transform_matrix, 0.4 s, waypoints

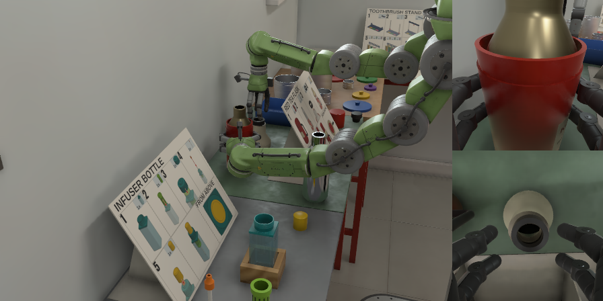R 660 -251 137, 1 0 -100, 4 -100 0, 62, tips 18 -39 146, 18 39 146, -18 39 146, -18 -39 146. L 668 -63 110, 36 -91 -18, -93 -37 0, 84, tips 18 51 146, 18 -49 146, -18 -49 146, -18 50 146. Base. Camera 158 1351 815, 33 -83 -45, -93 -36 -2
right matrix: 0.999 0.035 0.006 0.660 0.035 -0.999 0.000 -0.251 0.006 0.000 -1.000 0.137; gripper: 0.062; thumb: 0.018 -0.039 0.146; index: 0.018 0.039 0.146; middle: -0.018 0.039 0.146; ring: -0.018 -0.039 0.146
left matrix: 0.066 -0.929 0.364 0.668 -0.164 -0.370 -0.914 -0.063 0.984 0.000 -0.177 0.110; gripper: 0.084; thumb: 0.018 0.051 0.146; index: 0.018 -0.049 0.146; middle: -0.018 -0.049 0.146; ring: -0.018 0.050 0.146
base: 0.000 0.000 0.000

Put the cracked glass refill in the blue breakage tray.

right matrix: 0.937 0.199 0.287 0.645 0.165 -0.976 0.141 -0.207 0.309 -0.085 -0.947 0.212; gripper: 0.064; thumb: 0.018 -0.040 0.146; index: 0.018 0.040 0.146; middle: -0.018 0.041 0.146; ring: -0.018 -0.041 0.146
left matrix: 0.064 -0.926 0.371 0.667 -0.162 -0.377 -0.912 -0.063 0.985 -0.002 -0.174 0.108; gripper: 0.069; thumb: 0.019 0.007 0.138; index: 0.019 0.008 0.125; middle: -0.017 0.012 0.126; ring: -0.017 -0.011 0.126
